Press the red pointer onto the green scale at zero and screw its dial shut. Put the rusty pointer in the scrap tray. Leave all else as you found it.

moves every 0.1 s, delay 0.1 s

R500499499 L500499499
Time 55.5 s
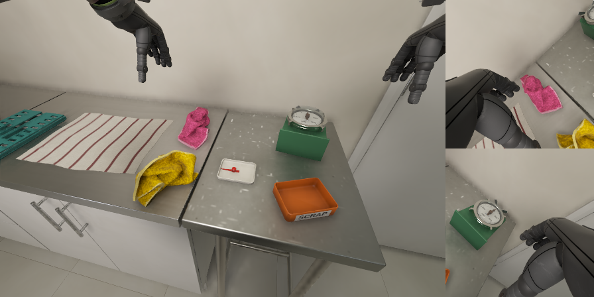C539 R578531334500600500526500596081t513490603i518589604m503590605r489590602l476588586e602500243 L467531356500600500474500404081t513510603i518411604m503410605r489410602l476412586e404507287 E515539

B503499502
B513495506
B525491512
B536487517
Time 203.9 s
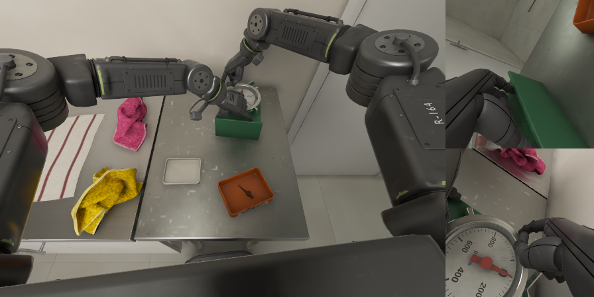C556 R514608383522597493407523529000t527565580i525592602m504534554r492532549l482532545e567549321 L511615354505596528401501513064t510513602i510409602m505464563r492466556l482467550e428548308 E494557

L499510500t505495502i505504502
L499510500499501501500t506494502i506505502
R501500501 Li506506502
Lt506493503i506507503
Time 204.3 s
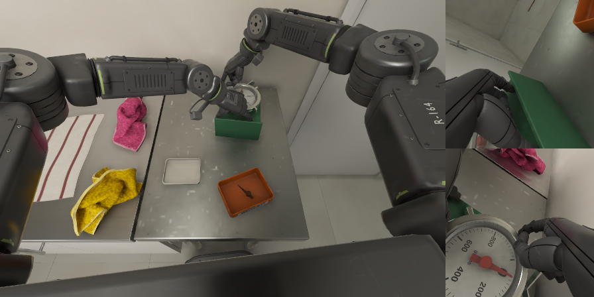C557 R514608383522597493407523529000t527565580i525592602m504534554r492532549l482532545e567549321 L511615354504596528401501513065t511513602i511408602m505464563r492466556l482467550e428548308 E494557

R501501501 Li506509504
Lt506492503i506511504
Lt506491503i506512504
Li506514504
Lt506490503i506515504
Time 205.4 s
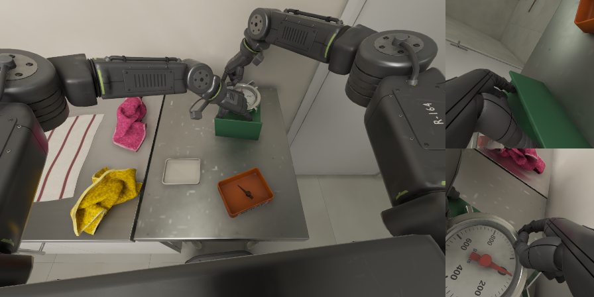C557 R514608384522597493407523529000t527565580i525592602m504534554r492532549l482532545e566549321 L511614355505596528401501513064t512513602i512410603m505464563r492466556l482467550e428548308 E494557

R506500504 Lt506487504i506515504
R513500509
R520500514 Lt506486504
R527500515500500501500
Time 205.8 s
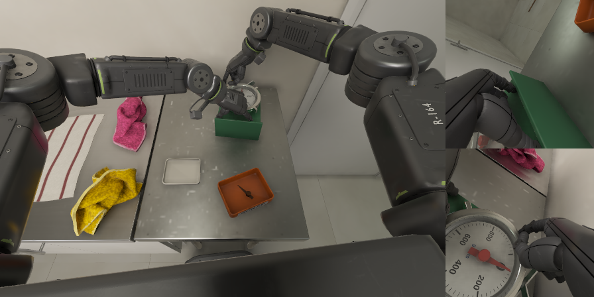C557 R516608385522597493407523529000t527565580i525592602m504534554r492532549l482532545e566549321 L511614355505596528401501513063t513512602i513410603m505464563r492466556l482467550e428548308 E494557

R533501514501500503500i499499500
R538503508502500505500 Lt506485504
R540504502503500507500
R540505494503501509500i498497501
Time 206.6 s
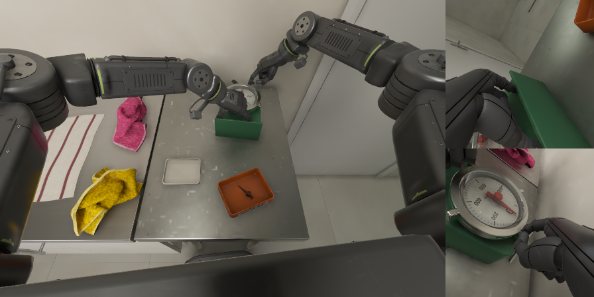C557 R539610386508600498405509531000t527565580i523594601m504534554r492532549l482532545e585553315 L511614354505596528401501513062t513512603i513410603m505464563r492466556l482467550e428548308 E494557

R518504465501500506500i502497501
R510503463
R502502462i503499501 Lt507484504
R495501463499499501500
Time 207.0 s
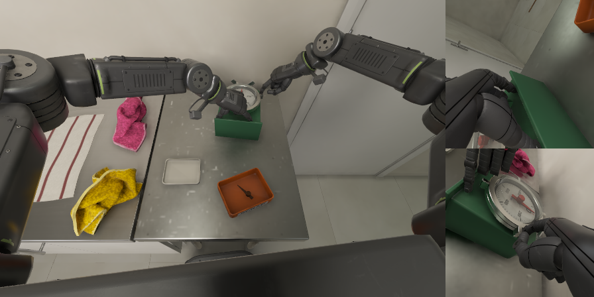C557 R546612373501600501405500531000t527565580i522590602m504534554r492532549l482532545e603554303 L510614355505596528401501513062t513512603i513410603m505464563r492466556l482467550e428549308 E494557

R489501465 Li504514504
R486500472i502500500e510494491 Lt506483504
R486500479i502501500
R491500489i502502499
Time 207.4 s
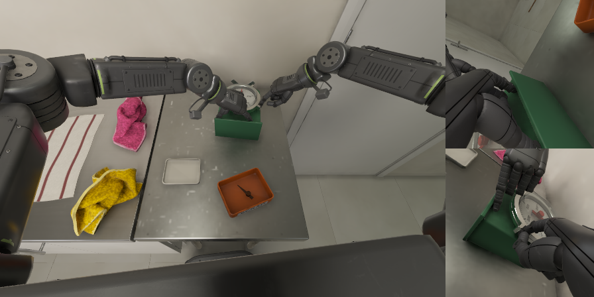C557 R543612363500600500405500531000t527565580i524590603m504534554r492532549l482532545e607553299 L510614355505596528401501513062t512512603i513410603m505464563r492466556l482467550e428549308 E494557

Lt507483504
R498500499i502501499
Ri502502499
Lt507482504
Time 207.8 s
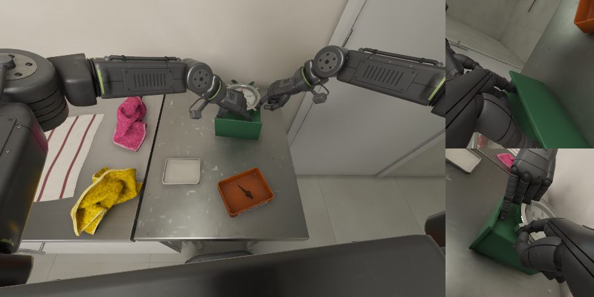C557 R541612360500600500405500531000t527565580i524591602m504534554r492532549l482532545e608552298 L510614355505596528401501513062t512511603i513410603m505464563r492466556l482467550e428548308 E494557

Ri502503499
R500499500
R503491500
R506482501
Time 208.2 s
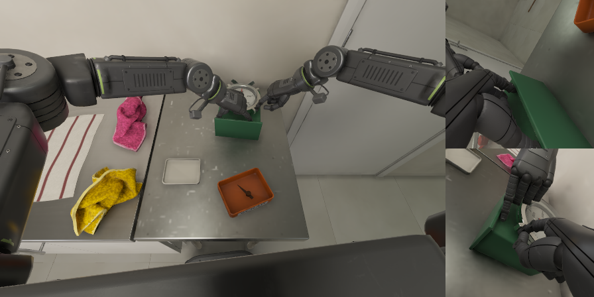C557 R541612360500600500405500530000t527565580i525591602m504534554r492532549l482532545e608552298 L510614355504596528401501513062t513511603i513410603m505464563r492466556l482467550e428548308 E494557

R504476504i500502499
R498476509500500499500i498500500
R481481520499500496500i498499500
R463488532498500492500
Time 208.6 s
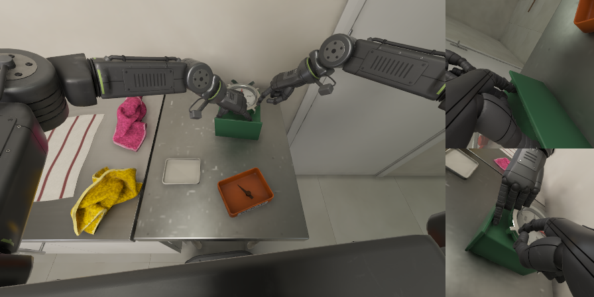C556 R542605361500600500405500530000t527565580i525594601m504534554r492532549l482532545e608550298 L510614355504596528401501513062t512511603i513410603m505464563r492466556l482467550e428548308 E494557

R451493539496500489500e439490546
R446495542496500488500e428488544
R446495542497500488500
R448496541498500488500
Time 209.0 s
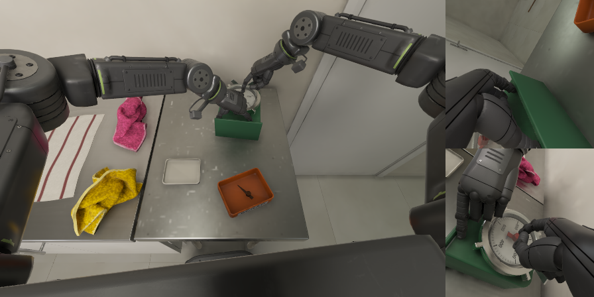C557 R528601373511599496405512530000t527565580i524592601m504534554r492532549l482532545e591547312 L511614355504596528401501513061t513511603i513410603m505464563r492466556l482467550e428549308 E494557

R461504530 Li504515504
R478515515499500496500
R494522504
R502522501
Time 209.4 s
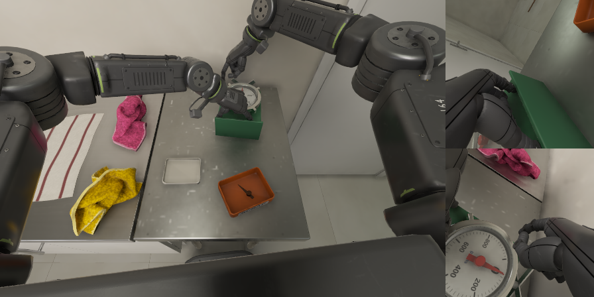C557 R515601384521597493407522529000t527565580i524592601m504534554r492532549l482532545e568546320 L511613354504596528401501513061t512510603i513410603m505464563r492466556l482467550e429548308 E494557

R506516501
R510508503
R518503509
R525501514
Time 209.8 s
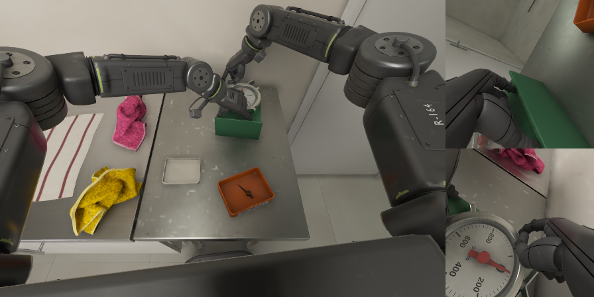C557 R516607385521597493407522529000t527565580i524592601m504534554r492532549l482532545e567550321 L511613355504596528401501513061t512511603i513410603m505464563r492466556l482467550e428548308 E494557

R533502515501501502500
R538502512502501504500e514503498
R542504504503500507500 Lt508483504
R544505497503500509500
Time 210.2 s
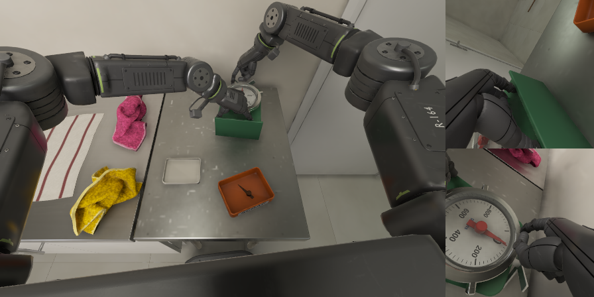C557 R526607389519598493407520530000t527565580i525594601m504534554r492532549l482532545e569551320 L511613354504596528401501513061t512510603i513410603m505464563r492466556l482467550e429548308 E494557

R542506487503500510500
R539506480503500510500 Lt507484504i503515504
R532506472503500509500
R526506466502500508500i502497502
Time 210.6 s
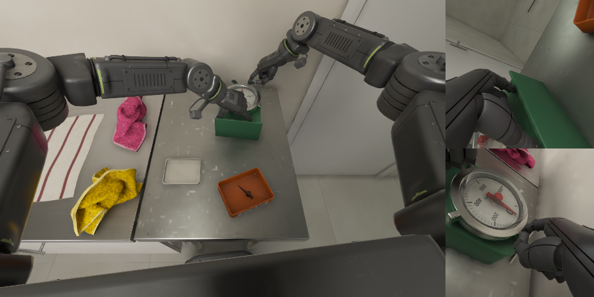C557 R539610386508600498405508531000t527565580i522595600m504534554r492532549l482532545e585554314 L511614354504596528401501513061t513510603i513410603m505464563r492466556l482467550e428548308 E494557

R517505462501499506500i502497502e542501472
R509503461e534497475 Lt508485503
R501502466i503498501
R496501473i504499500
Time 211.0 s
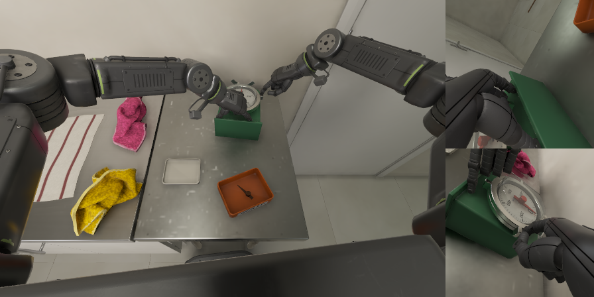C557 R546612374500600500405500531000t527565580i522591603m504534554r492532549l482532545e601555304 L510614355505596528401501513061t512511603i513411604m505464563r492466556l482467550e428549308 E494557

R494500479
R492500481i503499500 L499512499
R491500482
R488500482i504501500 Lt508484504
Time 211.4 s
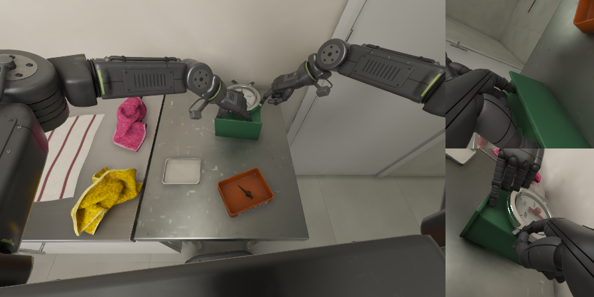C557 R545612366500600500405500531000t527565580i523590603m504534554r492532549l482532545e607554300 L510614354505596528401501514062t512511603i513410604m505464563r492466556l482467550e428549308 E494557

R487501484
R486501485i506503499
R488501489i509505498
Ri511506497 Lt508483504i504514503
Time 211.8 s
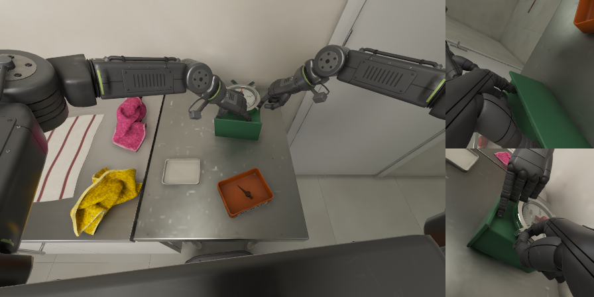C557 R541612361500600500405500532000t527565580i518587604m504534554r492532549l482532545e608553298 L510614354505596528401501514062t513512603i513411604m505464563r492466556l482467550e428549308 E494557

Ri512507496
Ri513508496
R496501497i513505497
Ri513506497
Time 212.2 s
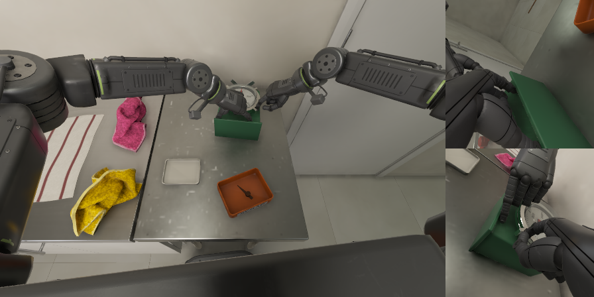C557 R540612359500600500405500532000t527565580i519587603m504534554r492532549l482532545e608553298 L510614354505596528401501514062t513512603i513411603m505464563r492466556l482467550e427549308 E494557

Ri513507497 Lt508482504
Ri514507496
Ri513508496
Ri513509495
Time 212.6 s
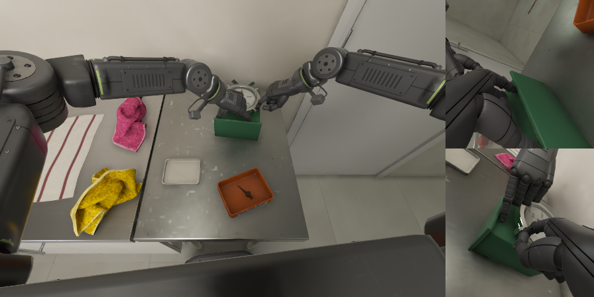C557 R540612359500600500405500532000t527565580i522587603m504534554r492532549l482532545e608553297 L510614354506596528401502514062t512512603i514411603m505464563r492466556l482467550e427549308 E494557

Ri514510495
L500512499500499502500t508481504
Ri515510495
Ri515511495 Li502514503
hold
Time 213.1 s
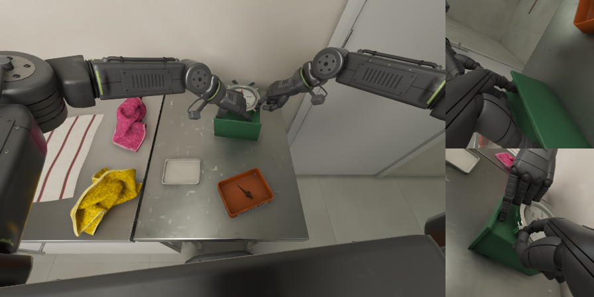C557 R540612359500600500405500532000t527565580i523588603m504534554r492532549l482532545e608553297 L510614354506596528401502514062t513512603i514411604m505464563r492466556l482467550e427549308 E494557

Ri515512494 Lt508480505
Li501513504
R496500498i515511493
R500499501500498500500i515512492 Li501513503
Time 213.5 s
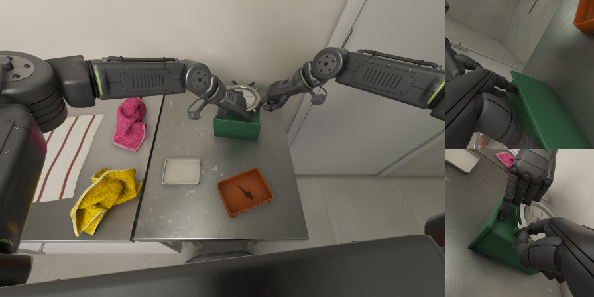C557 R540612359500600500405500532000t527565580i524589604m504534554r492532549l482532545e608553297 L510614354506596528401502514062t513512602i513412604m505464563r492466556l482467550e427549308 E494557

R504496504i515513491
R504487505
R503477505i513512491e499490502 L499511499
R501469507500500500500i508511492 L498502499t509484504
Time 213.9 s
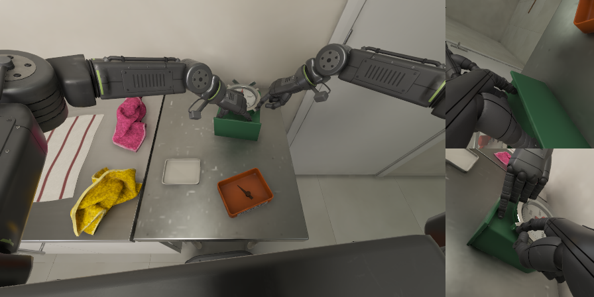C557 R542610361500600500405500532000t527565580i531592601m504534554r492532549l482532545e608553297 L510614354505596528401501514059t511510603i512412604m505464563r492466556l482467550e427549308 E494557

R502464512500502500500i500505497 L497492498i504513503
R506462522500505500500i489497504 L493482498499499501500t510487503
R508459528500507500500i488491506 L487475497498498500500t509493501
R508460529500507500500i492492505 L472471495495494500500t506501499i499493499e478481492
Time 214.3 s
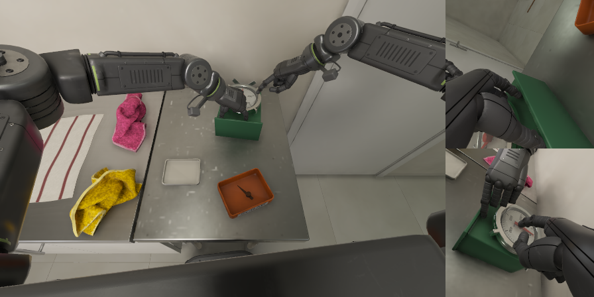C557 R544596367500600499407500536000t527565580i529598599m504534554r492532549l482532545e607547298 L508609353504596527401500513039t519495607i515424607m505464563r492466556l482467550e425545306 E494557

R507464526501507500500i496494503 L457473494492491500500t500508499i498488498e468483487
R505472521501506500500 L446476495490488500500t494513497i498489497e463484483
R503481515 L441478495489487499500t493512497i499494498e460490480
R502489508500502500500 L440479495489487499500t494508498i499497499e460491477
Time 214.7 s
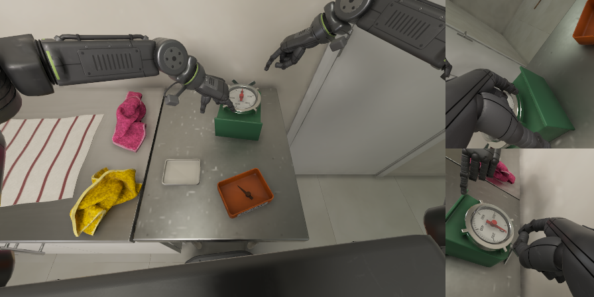C557 R546586375500600500409500542000t527565580i525592602m504534554r492532549l482532545e604544301 L495602352501598519400501502053t517504605i513413604m505464563r492466556l482467550e417540303 E494557

R501495503 L440479495489487500500e463492476
L443480495490487500500e467493476
L448482495490488500500e473495479
L459486496492491500500
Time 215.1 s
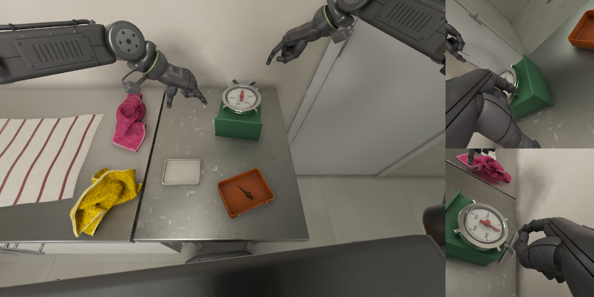C557 R547584376500600500410500544000t527565580i525592602m504534554r492532549l482532545e603543302 L475595350500600507401501487060t513510603i513411604m505464563r492466556l482467550e403537294 E494557

L470489497494494500500
L483494498
hold
hold
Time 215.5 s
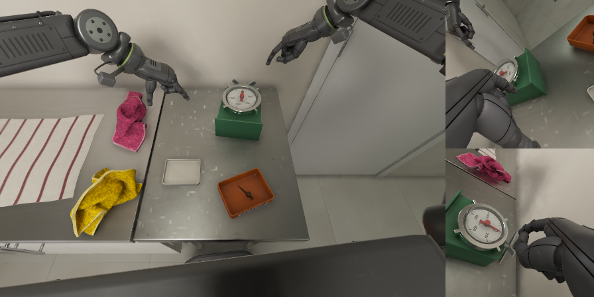C557 R547584377500600500410500543000t527565580i525592602m504534554r492532549l482532545e603543302 L465592350500600500402500480060t513510603i513411604m505464563r492466556l482467550e397536289 E494557

hold
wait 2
R499499497 L500500498
hold
R499499497
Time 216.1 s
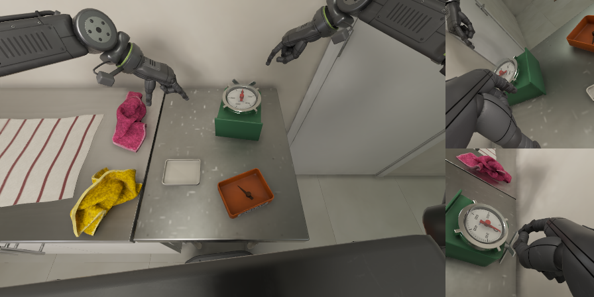C557 R547584376500600500410500543000t527565580i525592602m504534554r492532549l482532545e603543302 L465592350500600500402500480060t513510603i513411604m505464563r492466556l482467550e397536289 E494557

hold
L500500499
hold
hold
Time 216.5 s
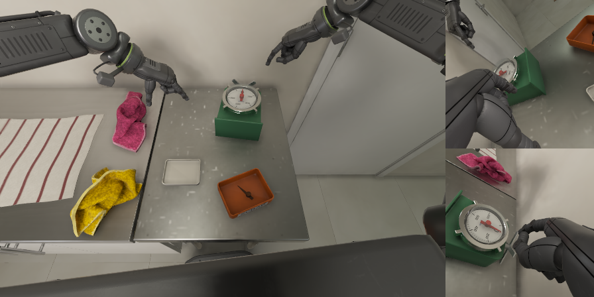C557 R547584376500600500410500543000t527565580i525592602m504534554r492532549l482532545e603543302 L465592350500600500402500480060t513510603i513411604m505464563r492466556l482467550e397536289 E494557

hold
hold
hold
hold
